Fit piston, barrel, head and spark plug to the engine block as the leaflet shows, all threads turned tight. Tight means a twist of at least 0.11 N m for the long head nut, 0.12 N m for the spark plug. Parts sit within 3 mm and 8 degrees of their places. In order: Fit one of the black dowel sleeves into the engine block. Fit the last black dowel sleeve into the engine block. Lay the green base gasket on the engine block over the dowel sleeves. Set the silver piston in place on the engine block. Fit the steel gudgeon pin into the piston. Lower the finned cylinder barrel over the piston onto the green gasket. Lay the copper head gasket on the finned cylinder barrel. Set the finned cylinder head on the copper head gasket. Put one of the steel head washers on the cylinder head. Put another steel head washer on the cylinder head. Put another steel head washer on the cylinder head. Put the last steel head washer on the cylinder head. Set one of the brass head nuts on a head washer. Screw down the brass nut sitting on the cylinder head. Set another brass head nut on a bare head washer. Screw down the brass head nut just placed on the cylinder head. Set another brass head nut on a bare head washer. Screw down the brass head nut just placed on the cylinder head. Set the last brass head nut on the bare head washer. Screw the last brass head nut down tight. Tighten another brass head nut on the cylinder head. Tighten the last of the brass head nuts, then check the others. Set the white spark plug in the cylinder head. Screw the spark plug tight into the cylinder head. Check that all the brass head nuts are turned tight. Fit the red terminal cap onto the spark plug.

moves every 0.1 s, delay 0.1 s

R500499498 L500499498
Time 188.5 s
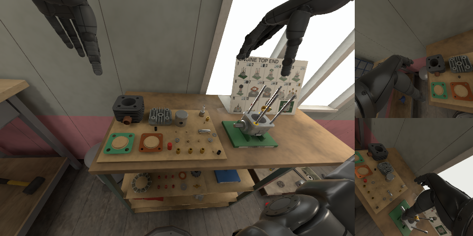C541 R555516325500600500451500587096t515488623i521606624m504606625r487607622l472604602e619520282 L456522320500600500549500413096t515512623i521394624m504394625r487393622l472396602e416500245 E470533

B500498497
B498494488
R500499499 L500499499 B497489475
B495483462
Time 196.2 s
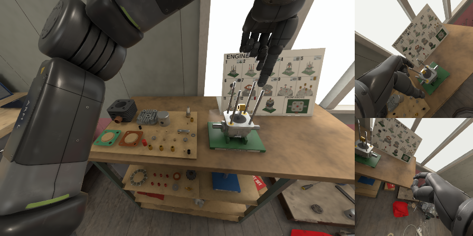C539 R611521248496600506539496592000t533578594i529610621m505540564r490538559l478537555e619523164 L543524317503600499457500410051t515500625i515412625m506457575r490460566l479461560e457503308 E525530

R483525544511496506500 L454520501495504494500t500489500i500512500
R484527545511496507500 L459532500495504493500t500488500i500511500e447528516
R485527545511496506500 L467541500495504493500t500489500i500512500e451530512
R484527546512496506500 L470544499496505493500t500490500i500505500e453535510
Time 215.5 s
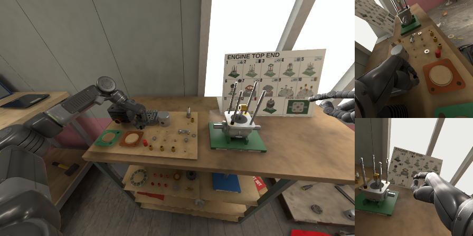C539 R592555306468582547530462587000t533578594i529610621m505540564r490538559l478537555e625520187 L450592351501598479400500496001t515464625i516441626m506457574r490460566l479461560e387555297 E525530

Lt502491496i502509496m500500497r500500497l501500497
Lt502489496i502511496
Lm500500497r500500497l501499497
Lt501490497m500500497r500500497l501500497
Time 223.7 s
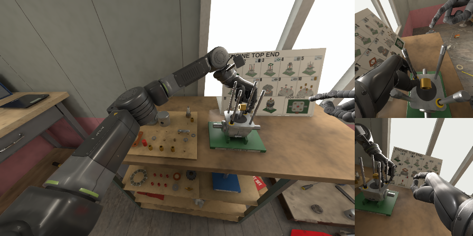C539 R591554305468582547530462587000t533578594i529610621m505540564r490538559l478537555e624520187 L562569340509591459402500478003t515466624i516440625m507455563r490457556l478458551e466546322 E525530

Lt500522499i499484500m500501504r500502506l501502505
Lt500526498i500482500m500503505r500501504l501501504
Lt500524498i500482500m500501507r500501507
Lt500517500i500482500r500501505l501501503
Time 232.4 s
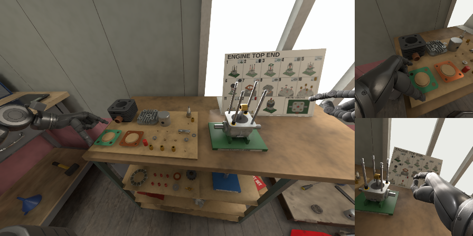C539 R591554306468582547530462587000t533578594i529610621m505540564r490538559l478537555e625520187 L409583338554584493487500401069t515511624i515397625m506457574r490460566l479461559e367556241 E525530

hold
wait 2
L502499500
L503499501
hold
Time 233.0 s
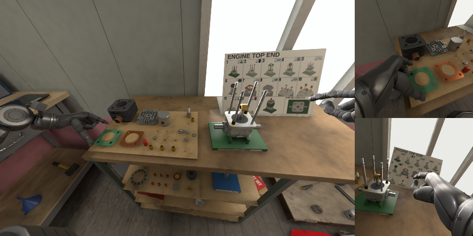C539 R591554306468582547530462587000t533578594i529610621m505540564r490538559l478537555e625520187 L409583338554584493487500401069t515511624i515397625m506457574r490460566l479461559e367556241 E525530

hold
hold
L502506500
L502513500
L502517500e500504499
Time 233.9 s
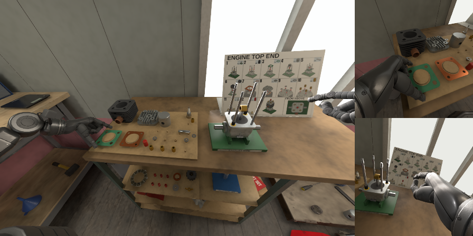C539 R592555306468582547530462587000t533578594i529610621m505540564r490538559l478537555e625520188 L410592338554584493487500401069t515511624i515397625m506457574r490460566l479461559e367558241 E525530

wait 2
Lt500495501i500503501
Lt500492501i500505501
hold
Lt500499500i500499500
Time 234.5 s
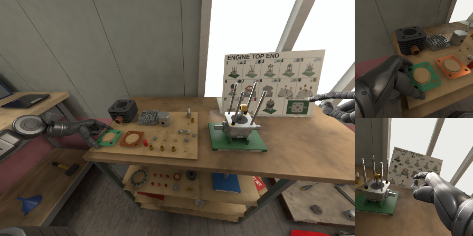C539 R592555306468582547530462587000t533578594i529610621m505540564r490538559l478537555e625520188 L410593338554584493487500401062t515506624i515400625m506457574r490460566l479461559e367558241 E525530

Lt500497501i500502501m501500498r500500498l500499499
Lt500498501m501500497r500500497l500499498
Lt500496501i500506502m500500497r500500497
Lm500500497r500500497l501500498
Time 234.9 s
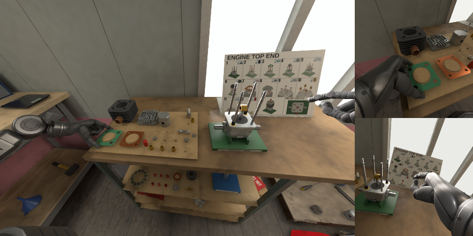C539 R592555306468582547530462587000t533578594i529610621m505540564r490538559l478537555e625520188 L410593338554584493487500401062t515505625i515399625m506457573r490459565l478461558e367558241 E525530

Lt500495500
Li500504501
L501498500t500493501i500506501m500500499r500499499l500499499
L501494500t500492501i500507501m500500498r500499498l500499498
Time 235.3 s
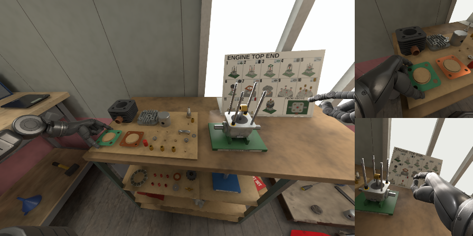C539 R592555306468582547530462587000t533578594i529610621m505540564r490538559l478537555e625520188 L410593338554584493487500401061t515505624i515400626m506457570r490460562l479460556e367558241 E525530

L501488500m500500497r500499498
L501482500r500499498l500500498
L505476500m500499498r500499498
L512470499
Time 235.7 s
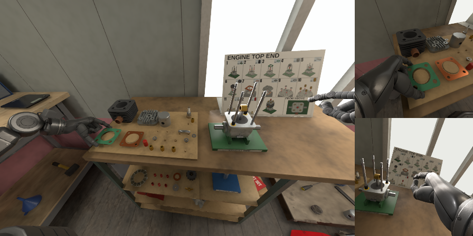C539 R592555306468582547530462587000t533578594i529610621m505540564r490538559l478537555e625520188 L410588338554584493487500401060t515504624i515401625m506456567r490458559l478460554e367557242 E525530

L525468499
L539471499
L550474499e500495517
L554475498e501496522
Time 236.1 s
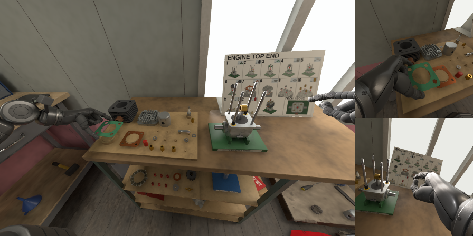C539 R592555306468582547530462587000t533578594i529610621m505540564r490538559l478537555e625520188 L422577338554584493487500401061t515504624i515401625m506455566r490458559l478460553e367554246 E525530

L553476498e503495528
L553476498e504496533
L553476498
L553475498
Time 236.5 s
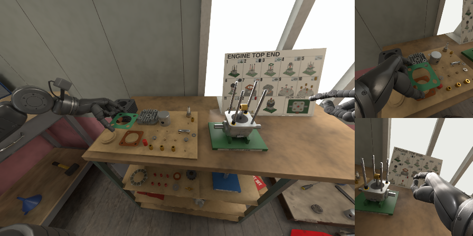C539 R591554306468582547530462587000t533578594i529610621m505540564r490538559l478537555e625520187 L440568337554584493487500401061t515504624i515401625m506455566r490458559l478460553e368552255 E525530

L553476498
L553475499
L553476498
L553476498
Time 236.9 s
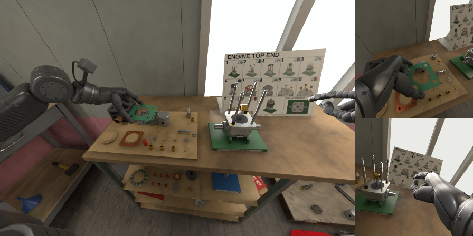C539 R592554306468582547530462587000t533578594i529610621m505540564r490538559l478537555e625520187 L461558337554584493487500401061t515504624i515401625m506455566r490458559l478460553e373551273 E525530

L553475498
L553475498
L553475498e542485548
L552476497
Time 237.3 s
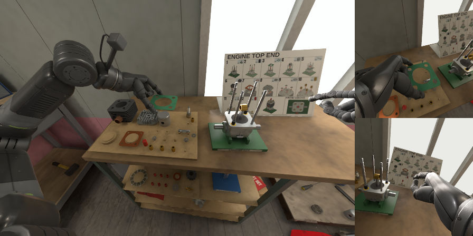C539 R591555306468583547530462587000t533578594i529610621m505540564r490538559l478537555e625520187 L483549336554584493487500401061t515504624i515401625m506455566r490458559l478460553e386548296 E525530

L553476497
L552477497
L553479497
L554482497
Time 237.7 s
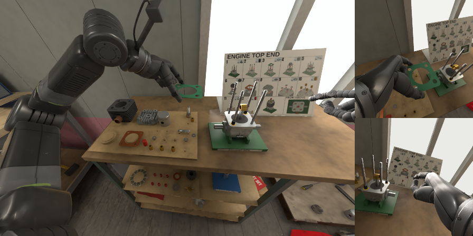C539 R591554306468582547530462587000t533578594i529610621m505540564r490538559l478537555e625520187 L504540335554584493487500401061t515504624i515401625m506455566r490458559l478460553e406540312 E525530

L555488497e552480517
L557491498501499499500
L556494498
L554497498
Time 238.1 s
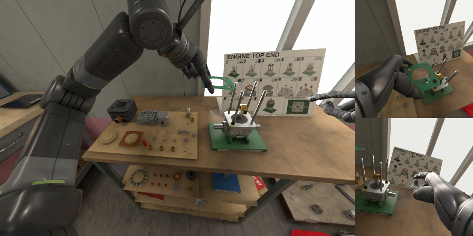C539 R591555306468582547530462587000t533578594i529610621m505540564r490538559l478537555e625520187 L529534335554584494487500401061t515504624i515401625m506455566r490458559l478460553e432531320 E525530

L547499498
L535499498
L521499498e519493499
Le508496499
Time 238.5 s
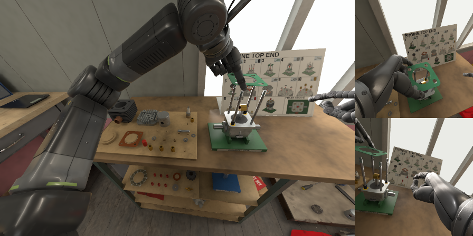C539 R591555306468582547530462587000t533578594i529610621m505540564r490538559l478537555e624520187 L545534334554584494487500401061t515504624i515401625m506455566r490458559l478460553e445529321 E525530

hold
hold
hold
hold
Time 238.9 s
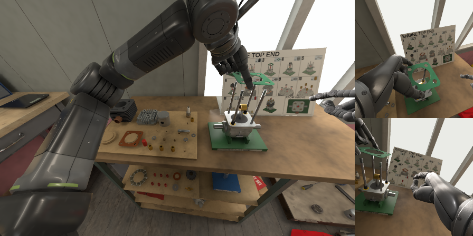C539 R591554305468582547530462587000t533578594i529610621m505540564r490538559l478537555e624520187 L548534334555584494488501401061t515504624i515401625m506455566r490458559l478460553e447528321 E525530

hold
L499499499
L498499499
L497499499
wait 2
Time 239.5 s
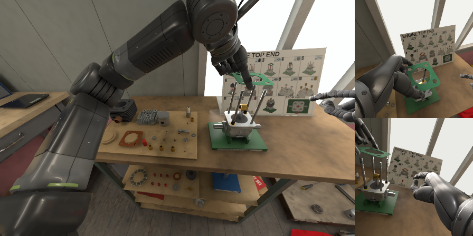C539 R591554305468582547530462587000t533578594i529610621m505540564r490538559l478537555e624520187 L548534334555584494488501401061t515504624i515401625m506455566r490458559l478460553e447528321 E525530

hold
L499505499500499498500
L500510499500497496500
L500513499500497496500
L500512499500498496500
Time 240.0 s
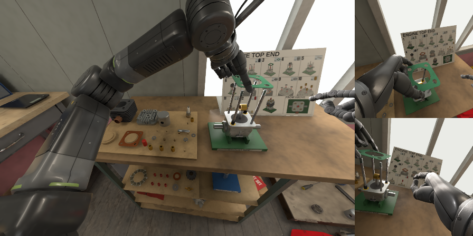C539 R591554305468582547530462587000t533578594i529610621m505540564r490538559l478537555e624520187 L548536334557582495490501401061t515504624i515401625m506455566r490458559l478460553e446530322 E525530

L499510498
L499509499
L498509499
L498508500
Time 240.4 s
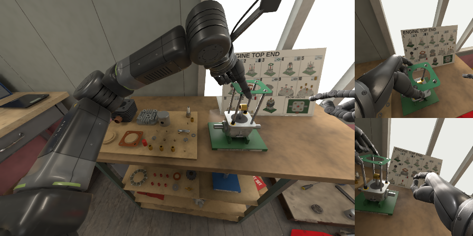C539 R591554305468582547530462587000t533578594i529610621m505540564r490538559l478537555e624520187 L548541333559580496491501400061t515504624i515401625m506455566r490458559l478460553e445533322 E525530

L498504500
L499501499
hold
hold
L499510499
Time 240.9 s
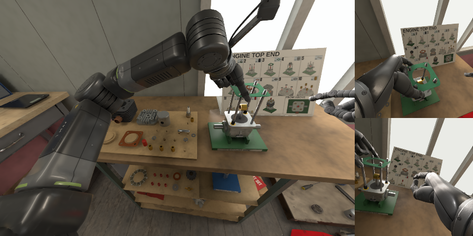C539 R591554305468582547530462587000t533578594i529610621m505540564r490538559l478537555e624520187 L548543333560580496491501400061t515504624i515401625m506455566r490458559l478460553e444534323 E525530

L499522500e497511502
L498533500e494514502
L498534500
L498535499
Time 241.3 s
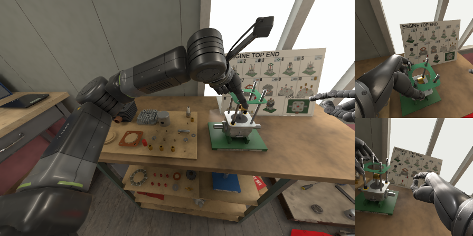C539 R591555306468582547530462587000t533578594i529610621m505540564r490538559l478537555e624520187 L548553334559580496491501400061t515504624i515401625m506455566r490458559l478460553e442540324 E525530

L499534500
L499528500
L499522499
L499515499
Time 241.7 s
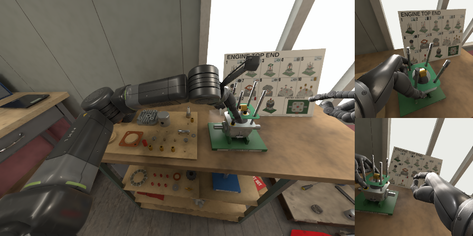C539 R591555306468582547530462587000t533578594i529610621m505540564r490538559l478537555e624520187 L548566334560580496491501400061t515504624i515401625m506455566r490458559l478460553e441547324 E525530

L499512499
L499510500
L499509499
L498505500
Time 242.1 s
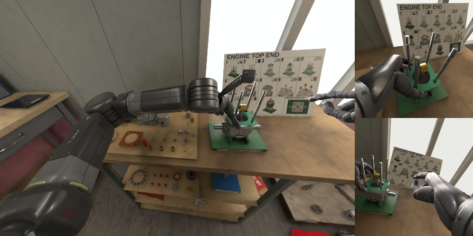C539 R591555306468582547530462587000t533578594i529610621m505540564r490538559l478537555e624520187 L548571334559580496491501400061t515504624i515401625m506455566r490458559l478460553e441549325 E525530

hold
hold
hold
hold
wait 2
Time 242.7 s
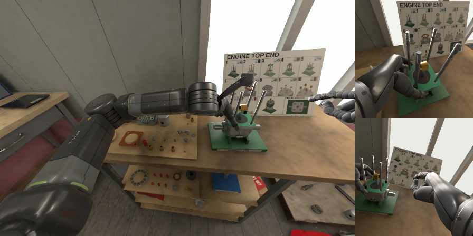C539 R591555306468582547530462587000t533578594i529610621m505540564r490538559l478537555e624520187 L548572334559580496491501400061t515504624i515401625m506455566r490458559l478460553e441550325 E525530

L499499500t498493501
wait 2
Lt500496501i500503501
Lt501500500i500499500
Lt501501500
Lt500501500i500499500
Lt500502500i500498500
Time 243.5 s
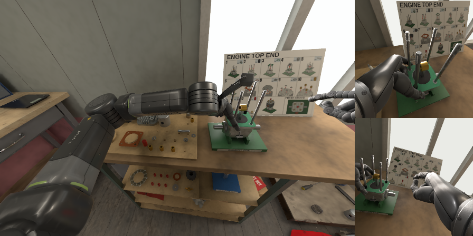C539 R591555306468582547530462587000t533578594i529610621m505540564r490538559l478537555e624520187 L548572334559580496491501400063t516506624i515400625m506455566r490458559l478460553e441550325 E525530

Lt500502500i500498499
Lt500505499i500497499m500501503r500500502l500500502
Lm500501505r500500503l501502503
Lm500500506r500499503l501502503
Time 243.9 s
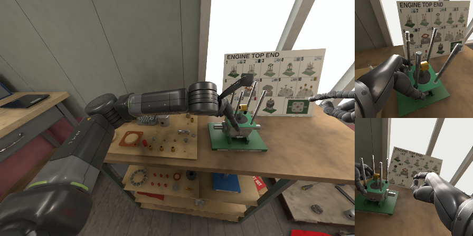C539 R591555306468582547530462587000t533578594i529610621m505540564r490538559l478537555e624520187 L548572334559580496491501400066t516509624i515399625m506456567r490458559l478460554e441550324 E525530

Lt499500500m500500505r500500502l501501503
Lr500500502
hold
Lm500500501r500500502l500500501
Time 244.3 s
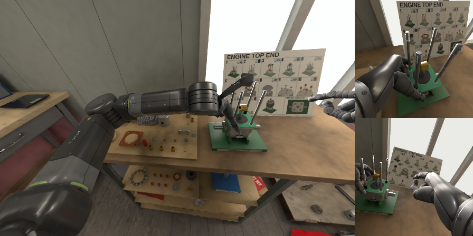C539 R591555306468582547530462587000t533578594i529610621m505540564r490538559l478537555e624520187 L548572334559580496491501400070t515511623i515396624m506457574r490458564l479461558e441550325 E525530

Lr500501501l500500501
Lr500501501l500500501
Lr500501501
hold
Lr500501501
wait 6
L499494500e500493500
L498484500
L498471500
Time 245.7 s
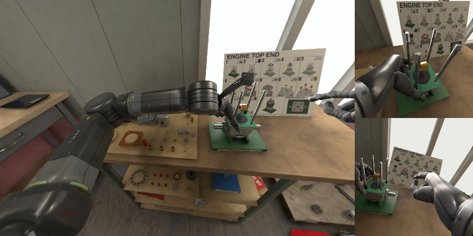C539 R591554305468582547530462587000t533578594i529610621m505540564r490538559l478537555e624520187 L548570334560580496491501400070t515511623i515396624m506456574r490460566l479461559e441548324 E525530

L499461499
L499455499
L499453499
L499454499e506474496
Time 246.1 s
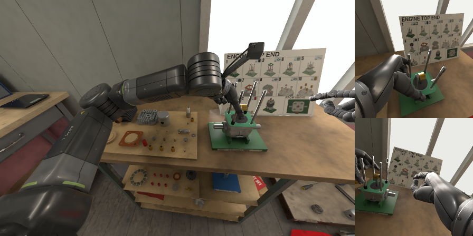C539 R591554305468582547530462587000t533578594i529610621m505540564r490538559l478537555e624520187 L548556334559580496491501400070t515511623i515396624m506456574r490460566l479461559e442542324 E525530

L499455499
L499461499
L498470499
L498481500
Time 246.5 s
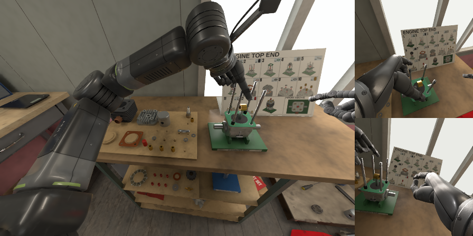C539 R591554306468582547530462587000t533578594i529610621m505540564r490538559l478537555e624520187 L548539334559580496491501400070t515511623i515396624m506456574r490460566l479461559e445533322 E525530

hold
L499497500
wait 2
Lt500489501i506498500m499503504r500502505l501500506
Lm499498509r499498509l501499508
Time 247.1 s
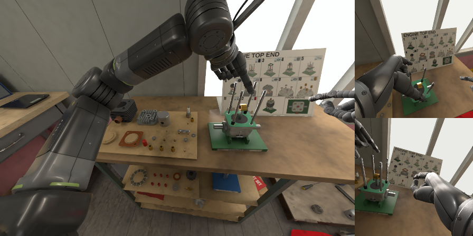C539 R591555306468582547530462587000t533578594i529610621m505540564r490538559l478537555e624520187 L548536334559580496491501400070t515511623i515396624m506456574r490460566l479461559e445531322 E525530

Lm499496510r498498509l498499508
Lm500495510r498497510l498498508
Lm500494510r499496510l498497508
Lm500493510r500495510l499496508
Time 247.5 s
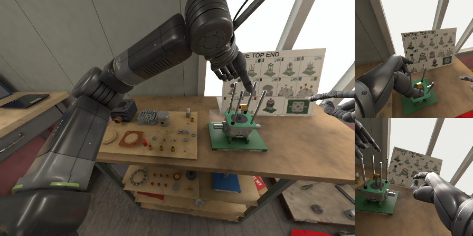C539 R591554306468582547530462587000t533578594i529610621m505540564r490538559l478537555e624520187 L548536334559580496491501400061t515500624i521394624m505454586r489458577l477461569e445531322 E525530

Lm499492509r500494509l500495508
Lm500491509r500493509l500494508
Lm500490509r500492509l500493508
Lm500489508r500491508l499492507
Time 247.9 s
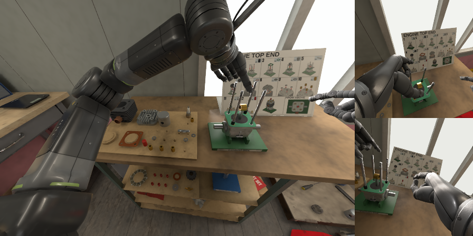C539 R591554306468582547530462587000t533578594i529610621m505540564r490538559l478537555e624520187 L548536334559580496491501400067t515500624i521394624m505443600r488450591l477454581e445531322 E525530

Lm500488507r499490508l499492507
Lm499488506r499489507l499491506
Lm499490505r499489507l499490505
L494497501501502500500m500493505r500488506l499490505
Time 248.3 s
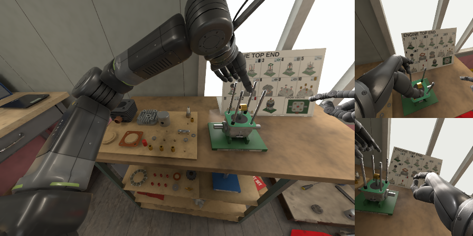C539 R591554306468582547530462587000t533578594i529610621m505540564r490538559l478537555e624520187 L548536334559580496491501400073t515500624i521394624m505429609r488439601l476444590e445531322 E525530

L485494505502506502500m500496504r500487505l499489504
L474492509504511503500m500497504r499486504l498489503
L464490513506516504500m500496504r499486503l498488502
L459493514507520505500m500496504r499485502l498488501e460510496
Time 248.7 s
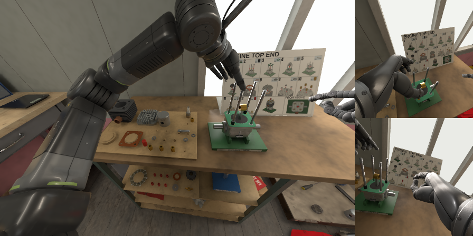C539 R591555306468582547530462587000t533578594i529610621m505540564r490538559l478537555e624520187 L541534336556582493481505402077t515500624i521394624m504421615r487420609l474429596e436533322 E525530

L460498514507522506500m500496504r499485500l498488500e463512495
L465507512507522506500m500496503r499485499l497487499e467516495
L468514511508522506500m500495503r499486499l497487498
L469521511508522506500m500495503r499489499l497490498
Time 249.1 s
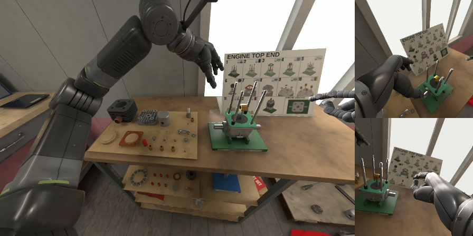C539 R591554306468582547530462587000t533578594i529610621m505540564r490538559l478537555e625520187 L528534341548587487456511411080t515500624i521394624m504416620r486403610l471414596e426536320 E525530

L470520511508522505500m500495503r500492500l498493499
L471521510508522505500m500495503r500494500l499495500
L471521509508522506500m500496502r500494501l500496500
L471521509508522506500r499495500l500496500
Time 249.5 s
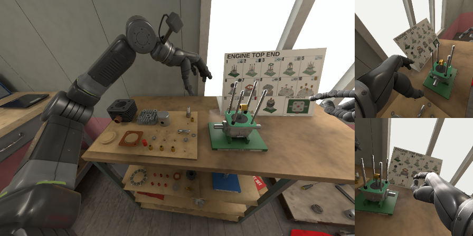C539 R591554305468582547530462587000t533578594i529610621m505540564r490538559l478537555e625520187 L516543345537592484430515430083t515500624i521394624m504409624r485390609l468403595e416544318 E525530

L471520510508522506500r499495500l499496500
L471521510508522506500r500494500l499496500
L471521509508522506500r500495500l499496500
L471521509508522506500r500495500l499496500
